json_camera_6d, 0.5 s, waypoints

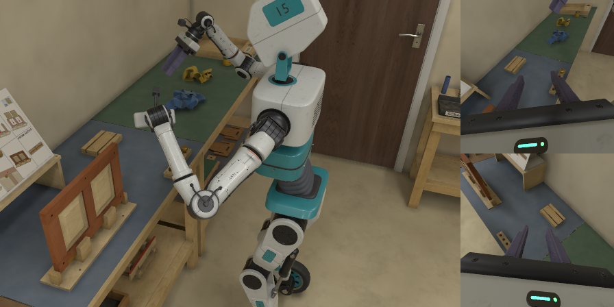R -265 -348 1953, -62 76 17, -43 -52 74, 44. L -280 -117 1662, -23 -2 97, 97 -12 23, 66. Base. Camera 1194, 2 -83 -56
{"right": {"position": [-0.265, -0.348, 1.953], "rotation": [-0.654, -0.388, -0.650, -0.427, -0.520, 0.740], "gripper": 0.044}, "left": {"position": [-0.280, -0.117, 1.662], "rotation": [-0.116, -0.992, -0.046, 0.966, -0.124, 0.228], "gripper": 0.066}, "base": [0.000, 0.000, 0.000]}

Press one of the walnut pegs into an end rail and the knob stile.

{"right": {"position": [-0.267, -0.347, 1.951], "rotation": [-0.656, -0.385, -0.650, -0.427, -0.521, 0.739], "gripper": 0.044}, "left": {"position": [-0.280, -0.115, 1.660], "rotation": [-0.116, -0.992, -0.048, 0.966, -0.124, 0.228], "gripper": 0.066}, "base": [-0.012, 0.000, -0.056]}
